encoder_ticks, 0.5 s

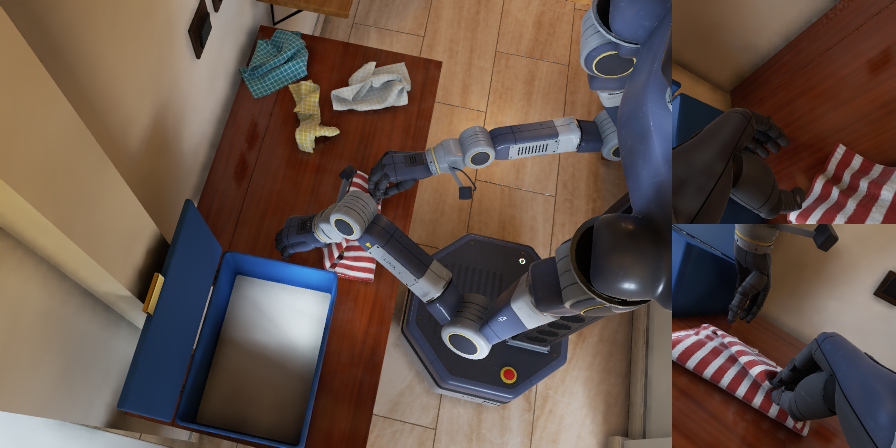R joints -3 -23 -17 105 11 -15 -7, 414 -23 41, 44 33 -84, 84 19 51, 0, tips 14 39 124, 21 50 126, 3 49 125, -13 47 121, -28 49 110. L joints 15 26 -37 87 1 -79 28, 536 123 49, -10 -1 -99, -99 -7 10, 52, tips 15 -13 124, 21 -80 125, 4 -80 125, -13 -81 121, -28 -83 110. Torso joints 619. Base. Camera 402 538 1233, 7 -37 -93, -97 -23 2
2016,1791,1857,3242,2168,1877,1974,0,14,39,124,21,50,126,3,49,125,-13,47,121,-28,49,110,2219,2339,1622,3034,2063,1145,2363,52,15,-13,124,21,-80,125,4,-80,125,-13,-81,121,-28,-83,110,619,0,0,2048

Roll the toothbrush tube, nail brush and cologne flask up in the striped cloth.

2016,1791,1857,3241,2168,1877,1974,0,19,70,109,19,31,117,5,40,121,-13,47,122,-28,49,110,2240,2286,1610,3084,2014,1202,2351,52,15,-13,124,21,-81,126,4,-80,125,-13,-80,121,-27,-82,109,619,0,0,2048
